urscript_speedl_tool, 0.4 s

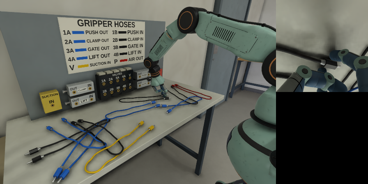R 162 401 933, 32 95 5, 93 -32 16, 33, tips 0 28 103, 20 12 147, -20 11 147. Base. Camera 413, 0 37 93, 100 1 0

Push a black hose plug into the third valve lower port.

speedl(in_tool([-0.002, 0.005, -0.001, 0.00, 0.00, 0.00]), a=5)
rq_move(194)
set_thumb([0.000, 0.000, 0.000])
set_index([0.000, 0.000, 0.000])
set_middle([-0.001, 0.000, -0.003])
set_base([0.000, 0.000, 0.000])
